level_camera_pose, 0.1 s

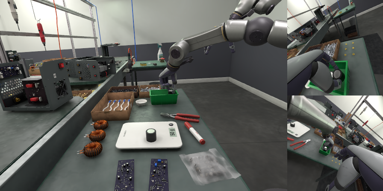R 390 74 864, 0 100 0, -97 0 25, 106, tips 16 -12 136, 28 115 137, 6 116 138, -18 116 134. L 133 273 860, 11 99 1, 52 -5 -85, 9, tips 16 -28 136, 24 -74 138, 5 -34 93, -11 -29 82. Camera 339, -2 32 95, 100 6 0
R597519466500600500403500525106t500500500i500500500m500500500r500500500 L533568465511599501552495415009t500500500i500500500m500500500r500500500

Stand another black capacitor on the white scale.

L533559464511599501553495415000t501491498i499509498m500502495r500501495
